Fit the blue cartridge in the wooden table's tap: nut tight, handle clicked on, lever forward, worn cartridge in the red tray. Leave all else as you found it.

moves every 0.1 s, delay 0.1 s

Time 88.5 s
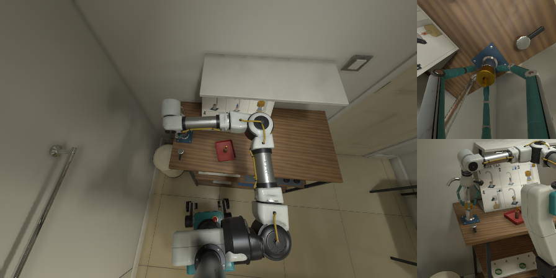C566 R460711362501598518411509456058t500464700i531518700m469518700e549638325

R500499499499436488500e498498500
R499499499500436488500
R499499499500436488500
R499499498500436488500e499499500
R499499499499437488500
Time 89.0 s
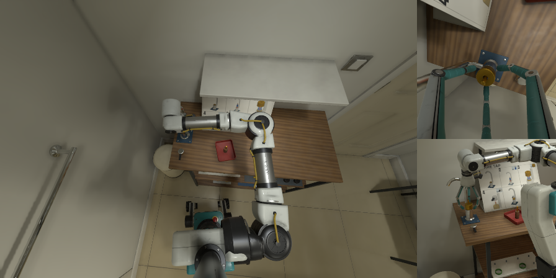C566 R461711362501598518477518404058t500464700i531518700m469518700e549638325

R499499499499437488500
R499499499499437488500e499499500
R499499499500436488500
R499499499500436488500
R499499499499439489500e499500500
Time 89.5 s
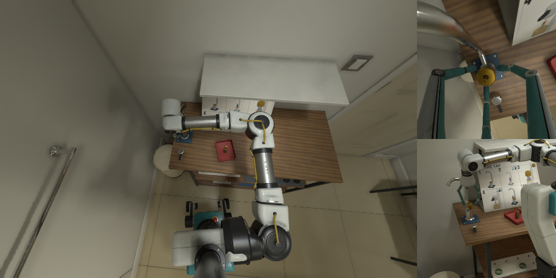C566 R461711362501598519573512432058t500464700i531518700m469518700e549637325

R500499499499457492500
hold
hold
R499499499
hold
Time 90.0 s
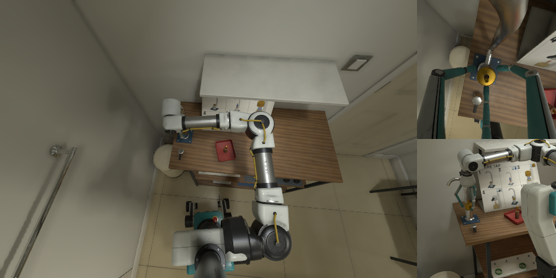C566 R461712362501598518593505464058t500464700i531518700m469518700e549636325

Rt500503500i497499500m503499500
R499499499500501500500t500509500i493496500m508496500
R499499499501503500500t500512500i490494500m511494500
R499499499501504500500t500510498i487492497m513493497
R499499498501506501500t500501500i499499500m500500499
R499499499500513503500t500514496i484491495m516490495
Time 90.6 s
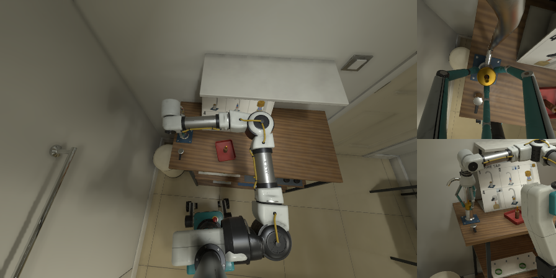C566 R461712362502598519592506461041t500473700i523513699m477514700e548636325

R499498499500524505500t500529490i465481486m534479486
R499499499500539507500t500543481i449472472m550469473e499501500
R499498499501551509500t500542482
R499498498501559511500t500540484i451473474m548470475
R499498498502562512500m548469474e502501500
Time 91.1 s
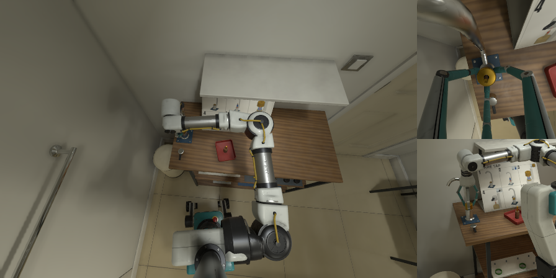C566 R461712362502598518562513423037t500475698i522512698m478514699e548637325

R499498498502564512500t500540483
R499498498502564512500
R499498498502564512500i452475476m547470475
R499497498503563513500t500541483i451475475m548469474e504501500
R499497498503563513500
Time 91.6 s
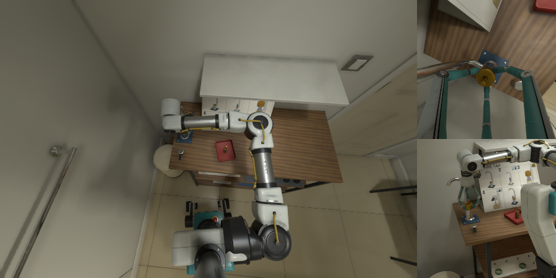C566 R461712362502598517463517408037t500475698i521511698m478513699e548638325

R498497498503563512500
R498497499502564512500i452475476m550469472
R498497500502564512500i454475477e502502500
R498498500503564513500
R498498500503563512500t500539484i456474478m551470472
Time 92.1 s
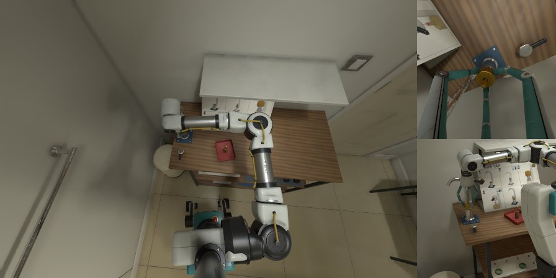C566 R461712362502599516406507468037t500476698i519513697m476513700e548639325

R498498500503563512500
R498498501503563512500i455472477m552469471e502501500
R498498501503564512500i454472476m553469469
R499498501503564512500
R499498501503564512500t500538485i452471475m553468469
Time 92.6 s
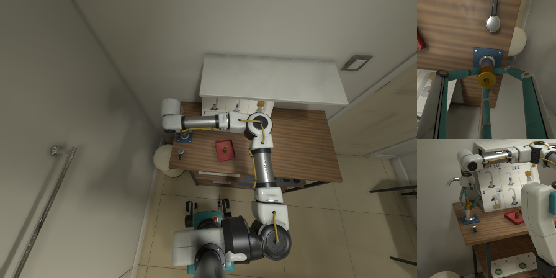C566 R460712362502599517424491564036t500477697i520514698m477514700e548640326

R499498501503564512500e502505501
R499498501503564512500i451471473m552467469
R499498501503564512500e501502501
R499498501504563512500
R500498501504563511500
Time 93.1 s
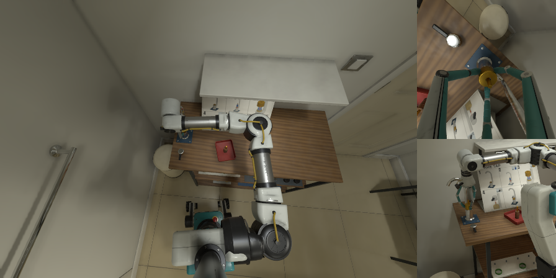C566 R460712361501599516500484599036t500478697i521513699m478515700e548641326

R500499501503563511500t500536486i449472471m551466469e502504500
R500499501503564512500
R501499501503564512500
R501499500503561511500i446474470m548465471e502506501
R501499500502543508500
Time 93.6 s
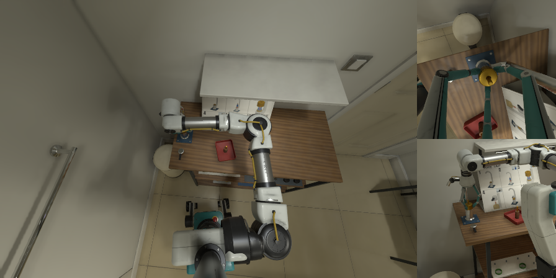C566 R460712362501599517581489557036t500477697i523511700m480516698e548643326

R500499500502523504500
Ri444476470m546465473
hold
hold
R501499499502498500500t500529490i457481480m537473482
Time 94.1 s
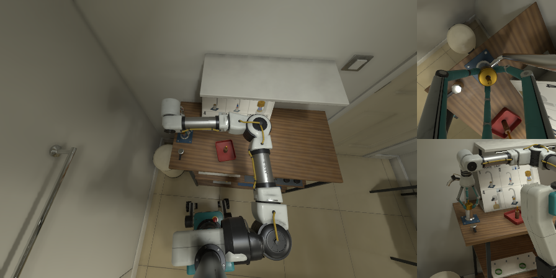C566 R461712362502599517595493531036t500477697i523511700m480515698e548643326

R501499499502497500500t500510497i484494495m513490496
R501499499502496500500t500499500i501500500m500500501
R500499499501494499500t500499500i501501500m500501500
R500499499501488498500t500499500i502501500m499502500
R499499499500479496500t500499500i502501500
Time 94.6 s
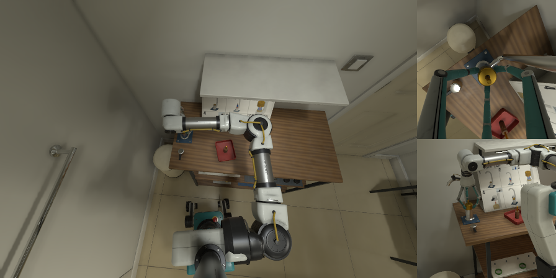C566 R461712362501598518592492538042t500473698i525512700m478516698e549643326

R499499499500464493500t500495500i506503500m496503500e500497499
R499499499500450491500t500492501i506504500m493502501
R499499499500441489500t500492502i504504500
R499499498499437488500t500496502m496500501e499497500
R499499499499437488500
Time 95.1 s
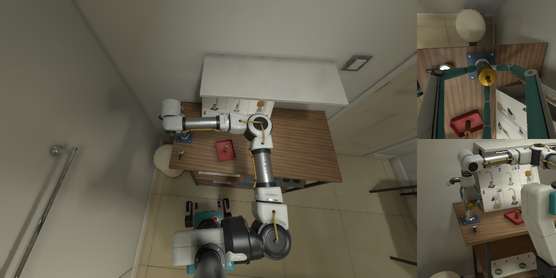C566 R461712362501598519553483583057t500464699i531517700m471518699e549642326

R499499499499436488500t500501500e499495500
R499499499499436488500m499500500
R500499499499436488500
R499499499499437488500e500496499
R499499499499437488500
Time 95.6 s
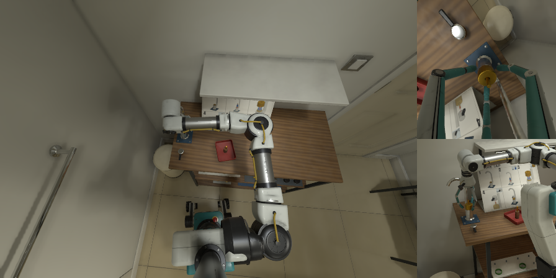C566 R461712362501598518460484590058t500465700i531517700m470518700e549640326

R499499499499436488500
R499499498499436488500
R499499499499436488500e499498500
R499499499499437488500
R499498499500436488500
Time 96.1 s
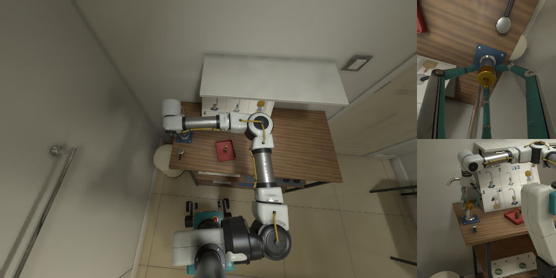C566 R460712362501598518401499511058t500465700i531517700m469518700e549639325

R499499499500436488500
R500499499500436488500e499498500
R500499499499437487500
R499499499499437487500
R499499499499436488500e499498500
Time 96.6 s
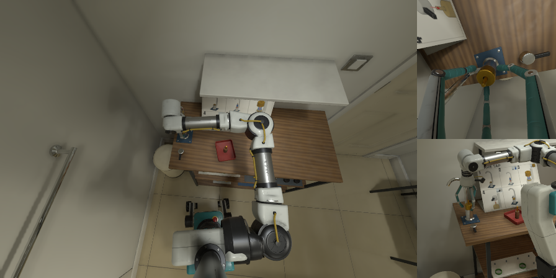C566 R461712362502598518434515426058t500465700i531517700m469518700e548638326

R499499499499436488500
R499499499499436488500
R499499498499436488500
R499499498499436488500e499500500
R499499499499436488500
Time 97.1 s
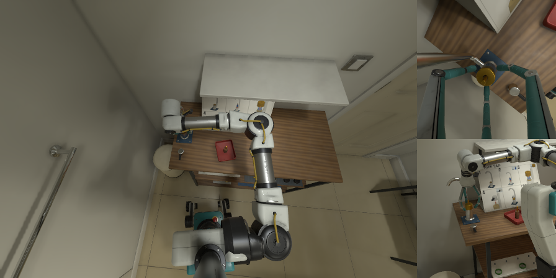C566 R461712362502598518515518403058t500465700i531517700m469518700e548637325

R499499499499437488500e500497499
R499499499499437489500
R499499499499440489500
R500499499500457492500
R499499499500477496500
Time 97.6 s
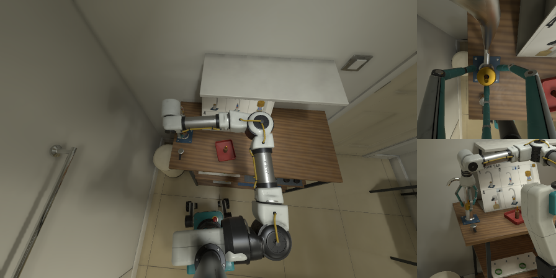C566 R461712362502598518591506458058t500465700i531517700m469518700e548637325

hold
hold
hold
R499499499500502500500t500503500i497499500m502498500
R500499499500503500500t500508500i492496500m507495500
R500499499500504500500t500512500i489494500m510494500
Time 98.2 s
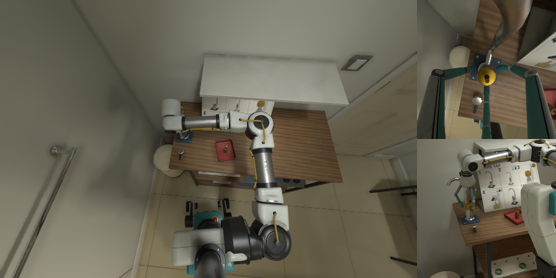C566 R460712362501598518593506464057t500465700i531517700m470518700e549637325

R499499499501506501500t500506499i492496498m507496499
R499499499501514503500t500519494i476487491m524487492e500498500
R499499499501524504500t500533487i459477480m541476480
R499498499501539507500t500540483i450472473m549470473
R500498499501551509500
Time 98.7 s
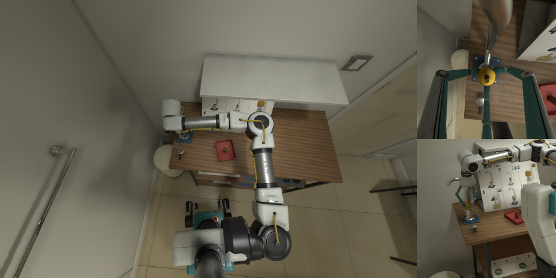C566 R460712362501598518586508450038t500475698i523512699m478514699e548636325

R500498499501559511500i449473473m547469474e501502500
R500498499501562512500t500539484i449474473
R500498498502562512500
R499498498502562512500i450475475m546468474e502502500
R499498498502562512500
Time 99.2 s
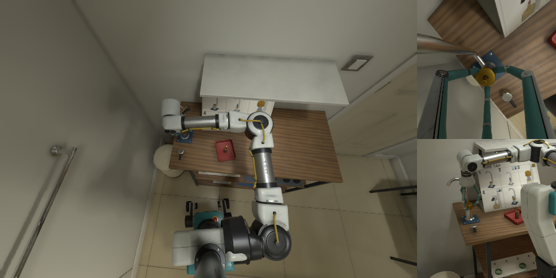C566 R461712362502598518511517402037t500475698i522511698m479515698e548638325

R499498499502563512500
R499498499502563513500i451476476m547467474e502503501
R499498499503563513500
R499498499503563512500
R498498499503563512500m549469472e502502500
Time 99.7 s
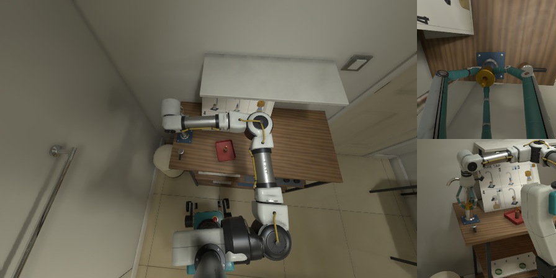C566 R461712362502598517426513434037t500476698i520513697m477512699e548638325

R498498500503562512500i454473476
R498498500503562512500i454472476m551471471
R498499500503562512500e503503500
R498499500503563512500
R499499500503563512500t500537485i454471476m552471470
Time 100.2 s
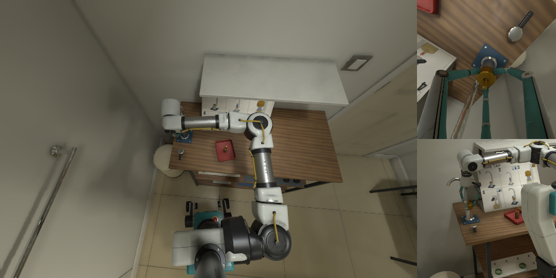C566 R461712362502599517401500510037t500477697i520514697m476512699e548639326

R499499501503560511500
R499499501502542508500e503501500
R499499501502522505500t500535486i451470474
hold
hold
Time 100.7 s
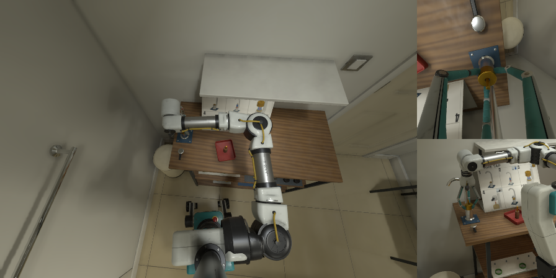C566 R461712362502599517434489574037t500478696i522513699m477514699e548640326

hold
R498499500502498500500t500527491i461478482m540476480
R499499500501497500500t500509498i486492496m514491496
R499499501497499500500t500499500i501500500m499500500
R499498503492501501500t500499500i501500500m499501500
